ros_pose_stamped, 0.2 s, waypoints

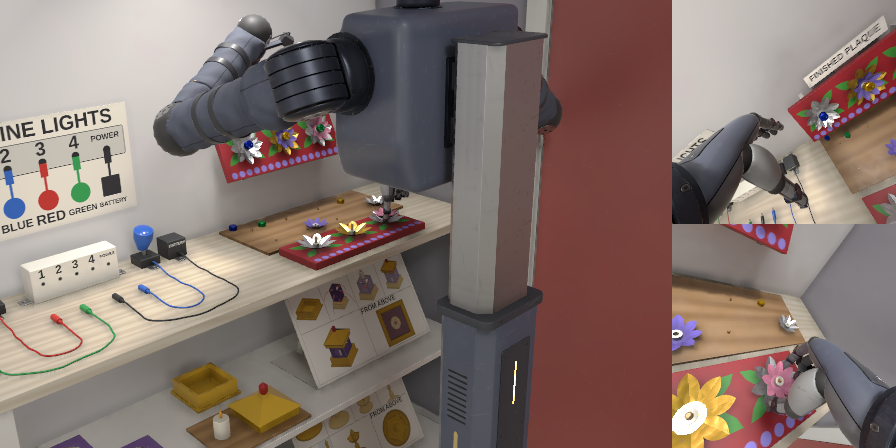R 445 -346 49, 9 5 -99, 70 -71 3, 31, tips 15 15 125, 15 77 126, 6 44 70, -10 41 63, -21 40 56. L 591 -17 314, 0 0 -100, -100 0 0, 96, tips 15 12 123, 21 -106 124, 4 -106 125, -13 -107 122, -28 -104 102. Base. Camera -789 971 683, 69 -64 -35, -69 -73 -2
right_pose: {position: {x: 0.4445, y: -0.3456, z: 0.0487}, orientation: {x: -0.923, y: -0.381, z: -0.053, w: 0.006}}
right_gripper: {position: 0.0306}
right_thumb: {thumb_x: 0.0149, thumb_y: 0.0150, thumb_z: 0.1246}
right_index: {index_x: 0.0147, index_y: 0.0774, index_z: 0.1258}
right_middle: {middle_x: 0.0061, middle_y: 0.0437, middle_z: 0.0701}
right_ring: {ring_x: -0.0103, ring_y: 0.0408, ring_z: 0.0626}
right_little: {little_x: -0.0213, little_y: 0.0401, little_z: 0.0563}
left_pose: {position: {x: 0.5906, y: -0.0171, z: 0.3142}, orientation: {x: 0.707, y: -0.707, z: 0.000, w: 0.000}}
left_gripper: {position: 0.0960}
left_thumb: {thumb_x: 0.0150, thumb_y: 0.0120, thumb_z: 0.1231}
left_index: {index_x: 0.0211, index_y: -0.1056, index_z: 0.1242}
left_middle: {middle_x: 0.0040, middle_y: -0.1062, middle_z: 0.1253}
left_ring: {ring_x: -0.0126, ring_y: -0.1069, ring_z: 0.1215}
left_little: {little_x: -0.0281, little_y: -0.1044, little_z: 0.1022}
base: {forward: 0.0000, left: 0.0000, turn_left: 0.000}

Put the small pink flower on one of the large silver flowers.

right_pose: {position: {x: 0.4447, y: -0.3456, z: 0.0526}, orientation: {x: -0.925, y: -0.376, z: -0.054, w: 0.005}}
right_gripper: {position: 0.0336}
right_thumb: {thumb_x: 0.0149, thumb_y: 0.0125, thumb_z: 0.1246}
right_index: {index_x: 0.0147, index_y: 0.0799, index_z: 0.1258}
right_middle: {middle_x: 0.0061, middle_y: 0.0437, middle_z: 0.0714}
right_ring: {ring_x: -0.0095, ring_y: 0.0401, ring_z: 0.0638}
right_little: {little_x: -0.0205, little_y: 0.0391, little_z: 0.0577}
left_pose: {position: {x: 0.5900, y: -0.0176, z: 0.3147}, orientation: {x: 0.707, y: -0.707, z: 0.000, w: 0.000}}
base: {forward: 0.0000, left: 0.0000, turn_left: -0.001}
